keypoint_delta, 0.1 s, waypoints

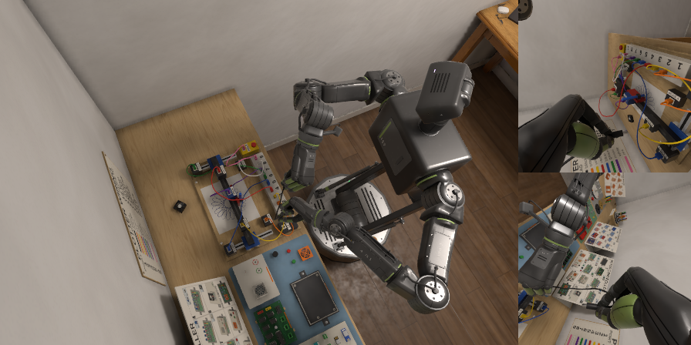R 107 958 360, -57 81 -16, 27 0 -96, 0, tips 14 40 125, 16 52 126, 6 44 68, -10 41 61, -22 40 55. L 111 1178 326, -76 62 -21, 28 0 -96, 0, tips 15 -39 124, 17 -50 125, 6 -44 68, -10 -41 60, -21 -40 55. Base. Camera 1424, 3 92 38, 100 -3 0

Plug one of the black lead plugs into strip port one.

R500501501497499499497499499t501507497i501494498m500500500r500500500l500500500 L499501501501499495498499503t501495498i500505499m500500500r500500500l501500501 B478502565
